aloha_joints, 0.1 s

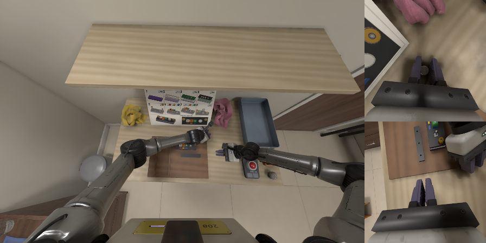R joints 45 64 -100 114 -92 21 -58, 300 -217 98, 3 67 -74, 100 -4 0, 6. L joints 40 2 -89 66 -151 30 19, 442 -171 24, 31 -60 -74, -89 -46 0, 19. Torso joints 489. Base. Head 0 69. Camera 216 0 833, 36 0 -93, 0 -100 0
[0.689, 0.029, -1.556, 1.159, -2.635, 0.527, 0.330, 0.21, 0.789, 1.121, -1.753, 1.985, -1.605, 0.367, -1.008, 0.06, 0.489, 0.000, 0.000, 0.000, -0.001, 1.200]

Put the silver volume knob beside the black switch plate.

[0.690, 0.030, -1.554, 1.163, -2.636, 0.530, 0.331, 0.15, 0.789, 1.121, -1.753, 1.985, -1.605, 0.367, -1.008, 0.08, 0.489, 0.000, 0.000, 0.000, -0.003, 1.200]
